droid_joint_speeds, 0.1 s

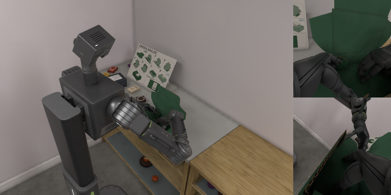R joints 33 38 -57 95 74 -55 -46, 442 -80 12, 1 4 -100, 13 99 4, 81, tips 13 -13 101, 17 88 105, 4 90 105, -11 90 102, -23 87 86. L joints 1 20 -25 107 36 -46 38, 459 34 46, -1 -71 -71, -100 2 0, 81, tips 14 11 103, 18 -88 105, 4 -90 105, -11 -90 102, -23 -87 86. Torso joints 833. Base. Camera -383 -779 1053, 57 57 -59, 71 -70 0

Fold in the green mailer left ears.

[0.00, 0.00, 0.00, 0.00, 0.00, 0.00, 0.00, 0.00, 0.000, 0.000, 0.000, 0.000, 0.000, 0.000, 0.000, 0.000, 0.000, 0.000, 0.000, 0.000, 0.000, 0.000, 0.000, 0.08, 0.64, 0.08, -0.14, 1.15, 0.16, -0.58, 0.00, -0.014, -0.004, -0.005, 0.000, 0.000, 0.000, 0.000, 0.000, 0.000, 0.000, 0.000, 0.000, 0.000, 0.000, 0.000, 0.000, 0.000, 0.000, 0.00]
